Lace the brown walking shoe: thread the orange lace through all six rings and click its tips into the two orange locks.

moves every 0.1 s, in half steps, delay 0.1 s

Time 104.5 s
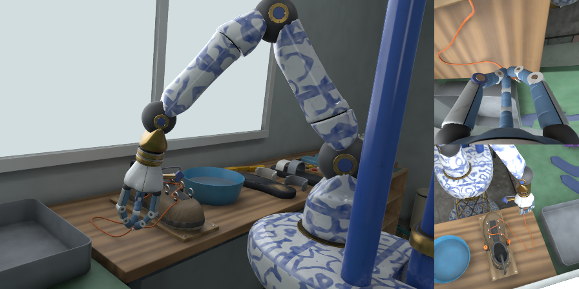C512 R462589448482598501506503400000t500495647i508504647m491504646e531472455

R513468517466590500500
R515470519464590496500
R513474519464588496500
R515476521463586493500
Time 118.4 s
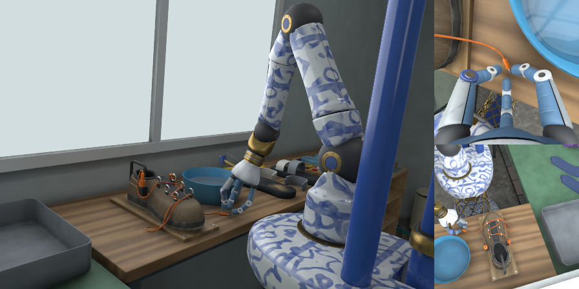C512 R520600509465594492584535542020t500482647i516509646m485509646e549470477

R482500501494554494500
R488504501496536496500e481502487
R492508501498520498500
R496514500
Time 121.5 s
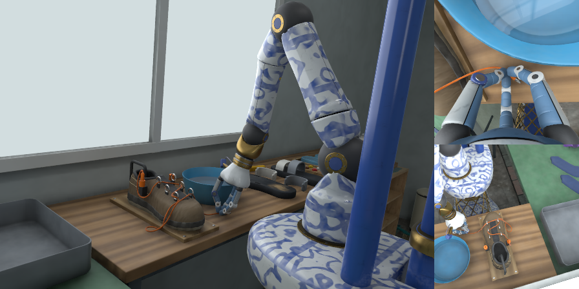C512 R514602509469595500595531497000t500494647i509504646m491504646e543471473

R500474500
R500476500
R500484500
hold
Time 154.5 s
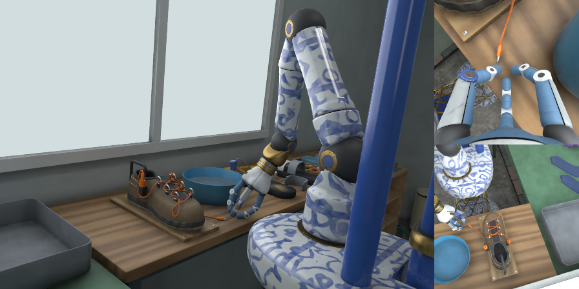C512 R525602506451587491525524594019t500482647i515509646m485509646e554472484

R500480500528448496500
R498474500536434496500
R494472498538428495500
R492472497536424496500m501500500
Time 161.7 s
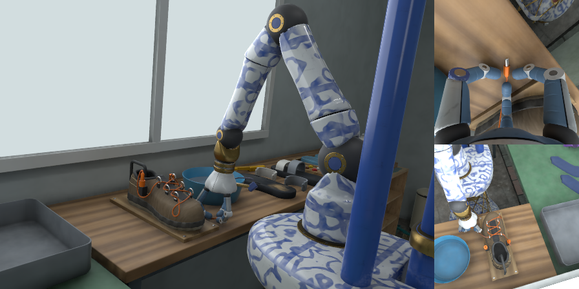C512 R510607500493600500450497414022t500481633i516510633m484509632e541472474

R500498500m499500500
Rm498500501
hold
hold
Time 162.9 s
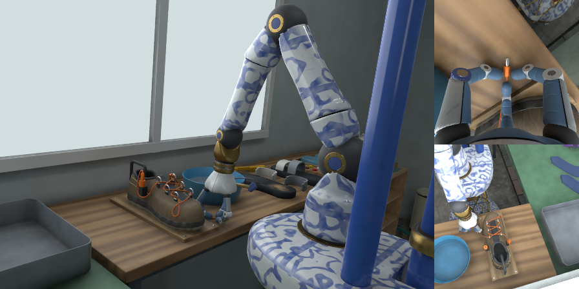C512 R510607500493600500450497414016t500484633i514508633m486508632e540472474

Rt500504500i495498500m504498501
Rt500504500i495498500
Rt500504500i495498500m504498501
Rt500505500i496497500m504498501
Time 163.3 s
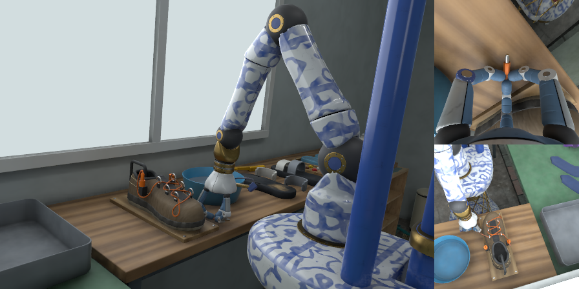C512 R510607500493600500450497414006t500489633i509506633m490506632e540472474

Rt500505500i496497500
Rt500505499i495497499m504498500
Rt500506499i495496499m500500501
Rt500503498i497497498m502499499
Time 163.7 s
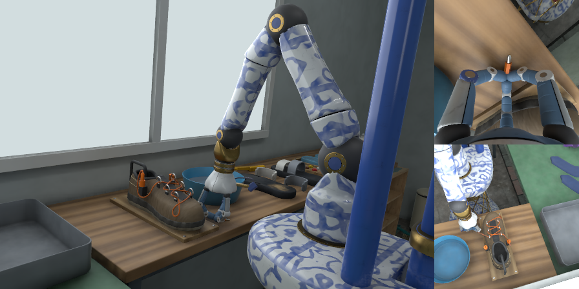C512 R510607500493600500450497414000t500493634i507505634m492504633e541472474

Rt500505496i494495495m505497497
Rt500507495i491493493m508496495
R500504500t500508494i490493492m508496494
hold
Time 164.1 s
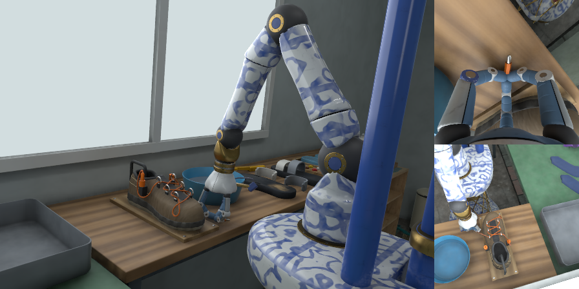C512 R510607500493600500450497414000t500493634i507505634m494503632e541472474

Rt500507495
Rm507496495
hold
R500500500
R500480500502504502500
R500456502502508504500i492494494m506497496
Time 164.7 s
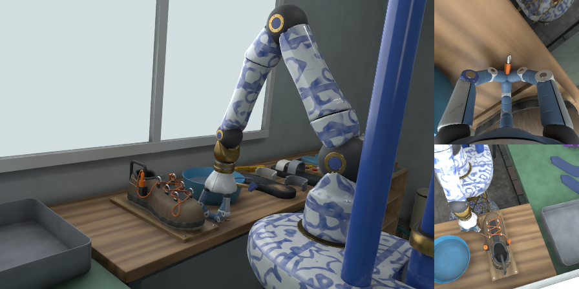C512 R510607500493600500450497414000t500493634i507505634m494503632e541472474

R494440504502510506500t500505497i494495496m504498498
R485434513503512508500t500504497i495496496
R468432532503516510500t500505497i494495495m504498497
R451432549503518512500
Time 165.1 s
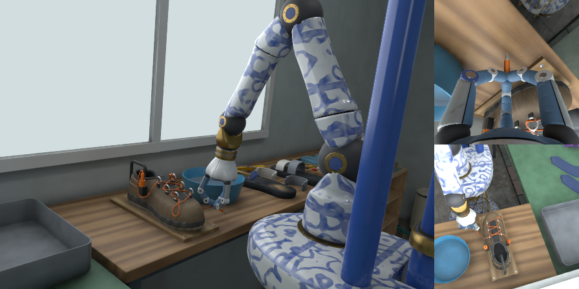C512 R509595502489599503444496417000t500493634i507505634m494503633e548466467

R440432558503518512500t500504497i495495496m503498498
R438436558503518512500i494495496
R440436558503518512500
R440436558503518512500t500505497i494495495m504498497
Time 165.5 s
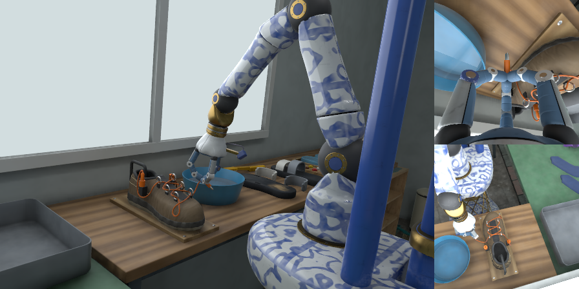C512 R497581513481598507434492426000t500493634i507505634m494503633e550465465

R440440554503516512500t500505496i493495494m505498496
R443446546503516514500t500506496i492494494m506497496
R449464520503514512500t500507495i492494493m506497495
R455482491503512510500i491493493m507496495
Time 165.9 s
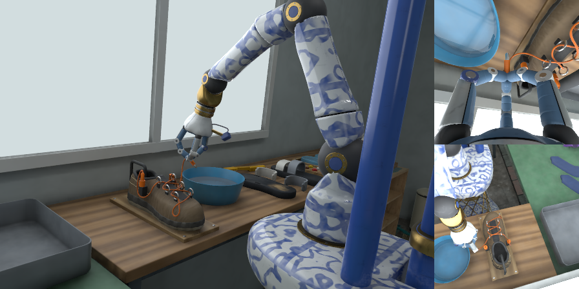C512 R484568525474596511426488434000t500493634i506505634m494503633e548466467

R462496475503510508500i492494493m506497495
R472502472500506506500t500505497i494495495m504498497
R485502481500504504500t500504497i495496496m503499498
hold
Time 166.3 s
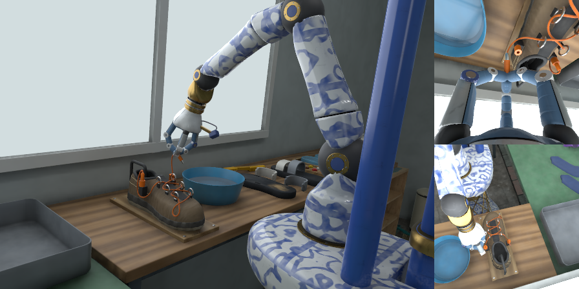C512 R476566521470594514422484440000t500493634i506505634m494503633e547466465

R500500498500500502500
hold
hold
R502506500503500512500
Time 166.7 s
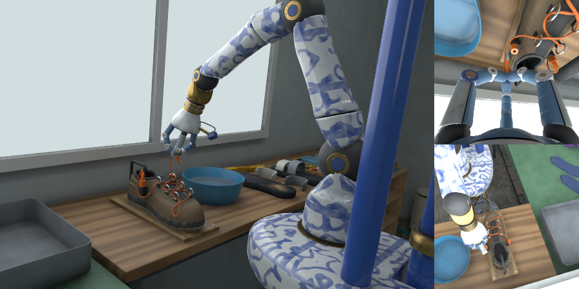C512 R475566520469594515422483440000t500493634i507505634m494503633e547466464

R506512498508500524500
R510512497510500525500
R508510499509500521500t500505497i494495495m504498497
R504506502507500514500t500504497i495495496
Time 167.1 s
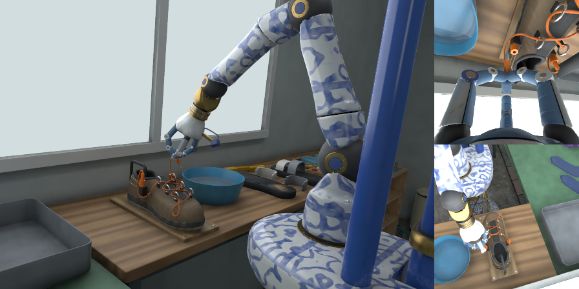C512 R476568520457588519424476439000t500493634i507505634m494503633e551465465

hold
hold
hold
hold
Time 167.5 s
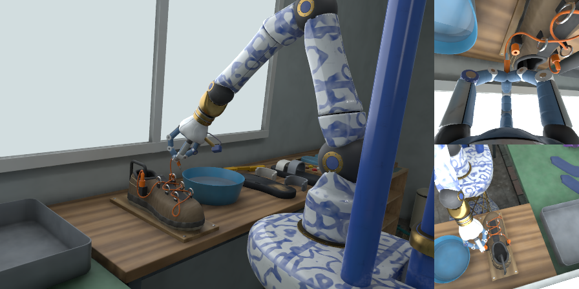C512 R476568520452585521426474438000t500493634i507505634m494503633e554464466

R488502497
R476506494
R469508492
R472508494
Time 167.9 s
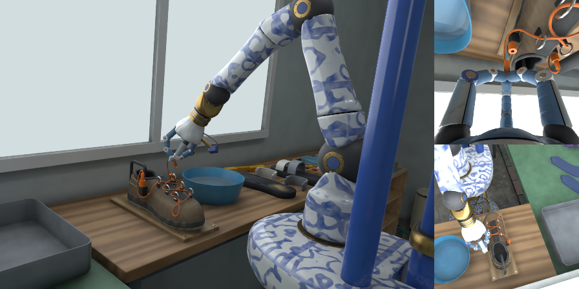C512 R473569519452585521426473438000t500493634i507505634m494503633e552465466

R482510495
R490512497
R500510498
R504510498
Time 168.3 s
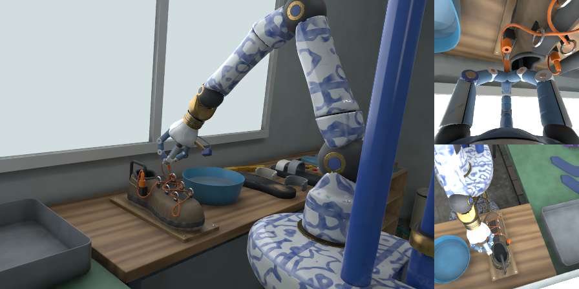C512 R469572518452585521426474438000t500493634i507505634m494503633e548466467

R506506498498500496500
R506504498497500492500
R506500496493500484500
R508498495491500479500e469506480
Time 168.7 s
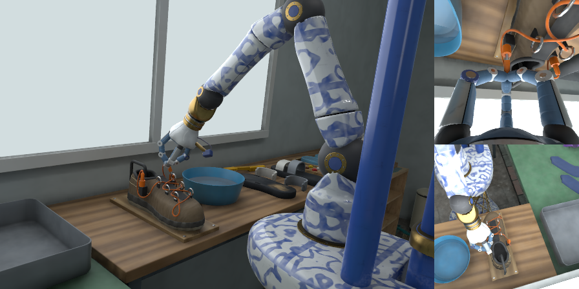C512 R470573518455587520425475439000t500493634i507505634m494503633e547466467

R508498497490500475500
R508498497490500475500
R506500500493500484500m503499498
R504500500498500494500t500505497i494495495m504498497
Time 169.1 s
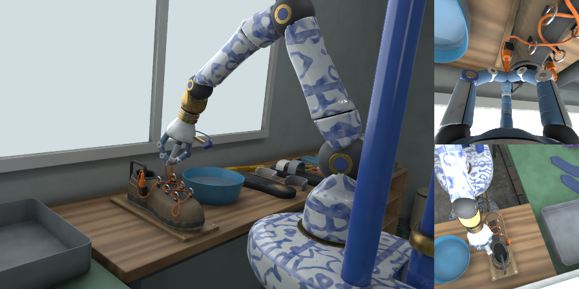C512 R472573517471595513421484440000t500493634i507505634m494503633e541468464

Rt500505496i493494494
R500502498t500506496i492494494m505497496
Rt500504497i494495495m503498497
R502502500t500505497m504498497
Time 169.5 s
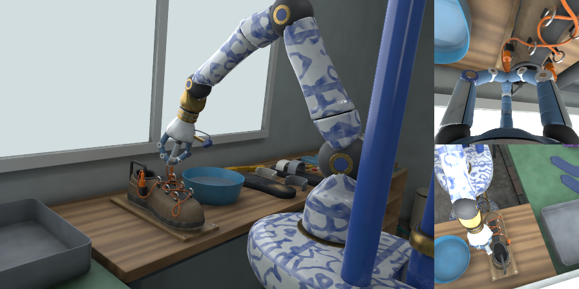C512 R473573517472595513421485440000t500494634i507505634m494503633e541468464

R506504498t500505496i493494494m505497496
R508506497t500506496i492494494
R506510498i491493493m506496495
R502512498t500507496m507496495
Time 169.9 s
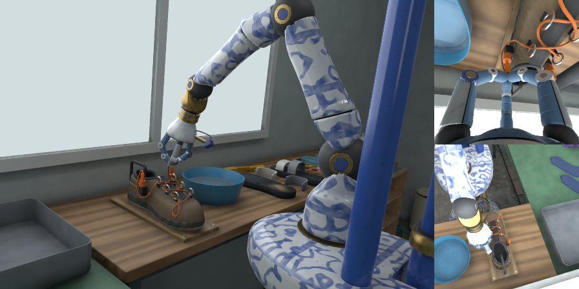C512 R474573517472595513421485440000t500494633i506506634m494503632e541468463

R500514500
R500516500
R500518500
R502520498
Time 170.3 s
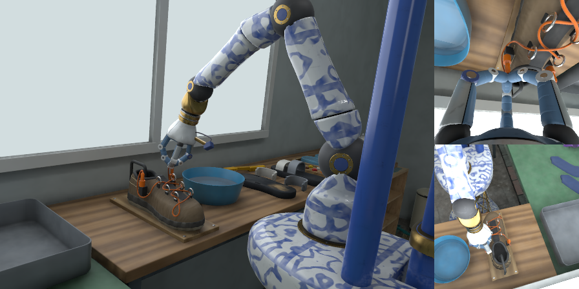C512 R474574517472595513421484440000t500495633i506506633m494504632e541468464

hold
hold
hold
R500504498
R500496498
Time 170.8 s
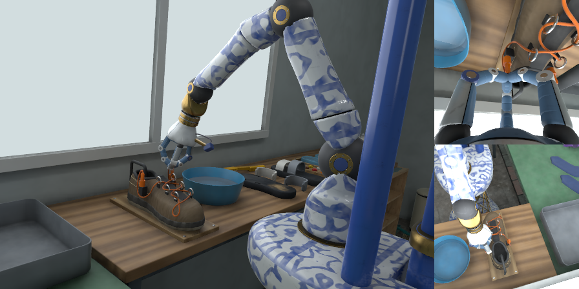C512 R474575517472595513421484440000t500495633i506507633m494504632e540468464

R500490498
R500484500t500506496m505496496
R500486500t500506496i492494494m505497496
Rt500507495i491493493m506496495
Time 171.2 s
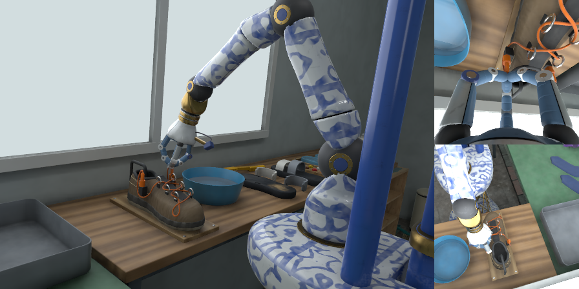C512 R474574516472595513421485440000t500494634i506505634m494503633e541468464

Rm507496494
Rt500508494i490493492
R500500500
hold
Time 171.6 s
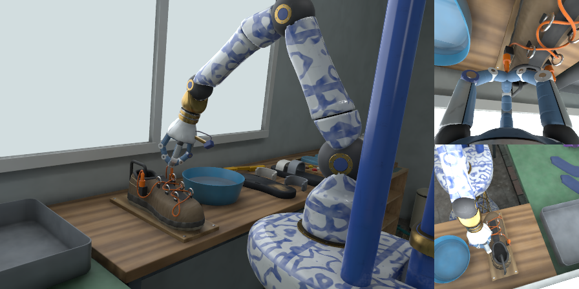C512 R474573516472595513421485440000t500494634i506505635m494503633e541468463

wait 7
Rt500505495i493494493m505497495
Rt500496498i502500496m497502498
Rt500487499i511505498m488507499
Rt500484500i513507499m487508500
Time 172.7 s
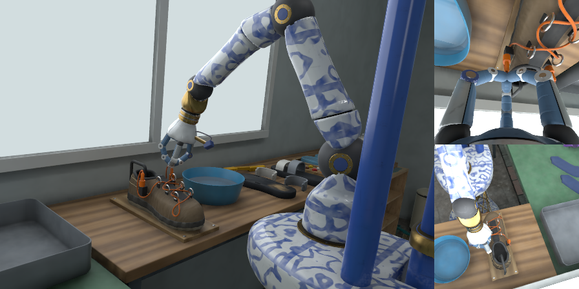C512 R474573516472595513421485440000t500493634i506505634m494504632e541468464

Rt500488500
hold
hold
hold
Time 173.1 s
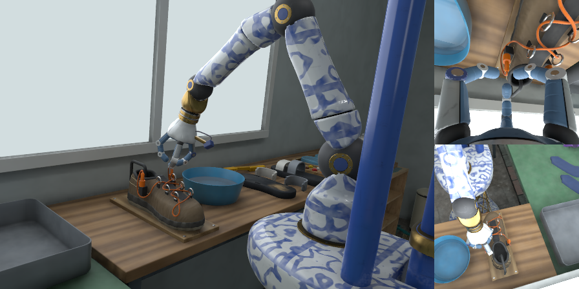C512 R474573516472595513421485440028t500478633i518511633m481511632e541468464

Ri501500500
hold
R500486500t500495500i505503500m495503500
R500462500t500493500i507504500m493504500
R502442500i506503500
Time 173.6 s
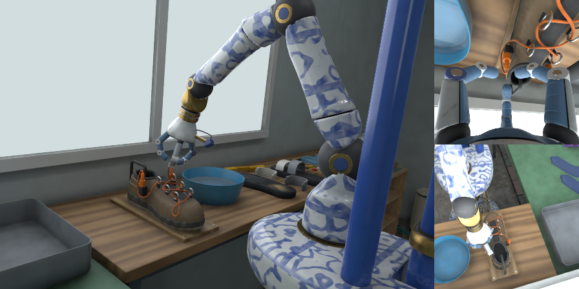C512 R474571516472595513421485440034t500475633i522513633m479513632e542468463

R506436498
R519438487
R536442473
R555444460
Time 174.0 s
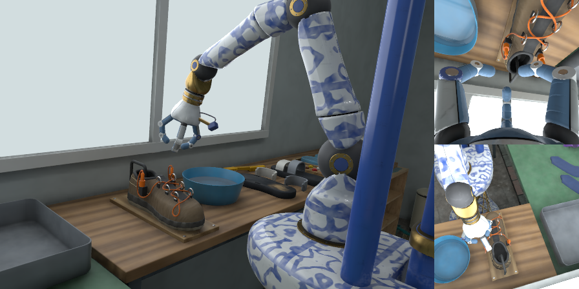C512 R477558514472595513421485440044t500470633i526515633m474515632e548464459

R571450451
R577454447
R577458447
R565464455
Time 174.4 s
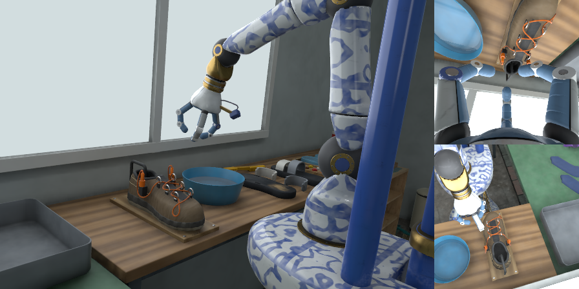C512 R491547504471595513421484440044t500470633i526515633m474515632e566459450

R550474466
R529486480
hold
hold
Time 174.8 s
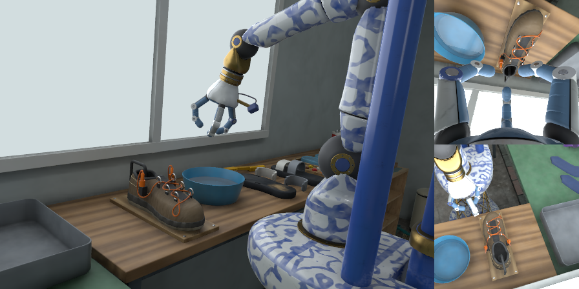C512 R500543498471595513421484440044t500470633i526515633m474515632e580458444

hold
R500498500
hold
hold
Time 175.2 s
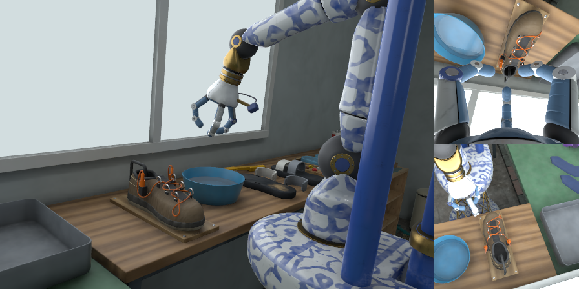C512 R500543498472595513421485440044t500470633i526515633m474515632e580458444

hold
hold
hold
hold
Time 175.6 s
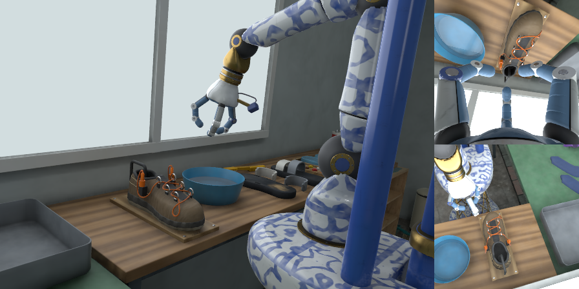C512 R500543498472595513421485440044t500470633i526515633m474515632e580458444

hold
hold
hold
hold
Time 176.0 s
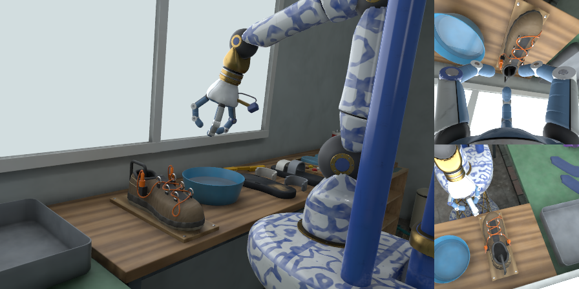C512 R500543498472595513421485440044t500470633i526515633m474515632e580458444

done
